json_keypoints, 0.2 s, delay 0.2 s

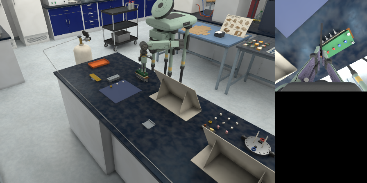R 578 204 124, 0 0 -100, -59 -80 0, 4. Base. Camera 1719 1460 1027, -54 -63 -56, -76 65 0
{"arm": {"points": [578.6, 203.7, 244.2, 585.2, 213.3, 124.2, 570.9, 194.1, 124.2]}, "base": [0.0, 0.0, 0.000]}

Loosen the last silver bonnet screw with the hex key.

{"arm": {"points": [578.2, 204.1, 258.0, 584.0, 211.8, 138.0, 572.1, 195.7, 138.1]}, "base": [0.0, -0.1, 0.000]}
